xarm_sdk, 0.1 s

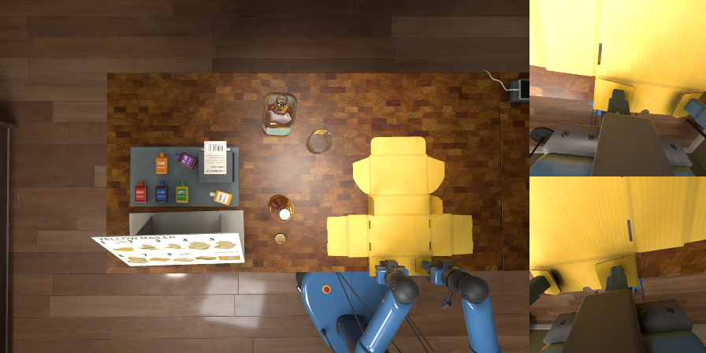R 394 -81 28, 5 10 -99, 1 -99 -10, 0. L 392 77 30, 5 -10 -99, 2 -99 10, 0. Base. Camera 692 519 1175, 2 -1 -100, 1 -100 1
right.set_servo_cartesian([394.4, -81.2, 28.4, -174.2, -2.9, 0.5])
right.set_gripper_position(0)
left.set_servo_cartesian([392.3, 76.6, 29.5, 174.2, -2.8, 1.2])
left.set_gripper_position(0)
base.move(0.0, 0.0, 0.0)

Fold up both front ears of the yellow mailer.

right.set_servo_cartesian([394.8, -111.7, 63.0, -171.6, -3.4, 0.3])
right.set_gripper_position(1)
left.set_servo_cartesian([392.1, 107.1, 64.2, 171.7, -3.3, 1.3])
left.set_gripper_position(3)
base.move(0.1, 0.0, 0.0)
